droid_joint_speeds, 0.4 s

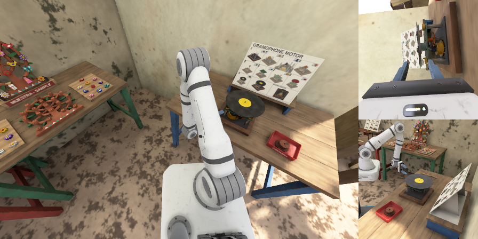R joints -15 50 142 78 -93 102, 443 -123 150, 45 -89 1, 1 -1 -100, 52. Torso joints 539. Base. Camera -4 148 740, 58 -2 -81, -4 -100 0

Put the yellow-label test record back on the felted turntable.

[-0.10, 0.00, 0.01, 0.11, 0.02, 0.02, 0.36, 0.000, 0.000, 0.000, 0.000]
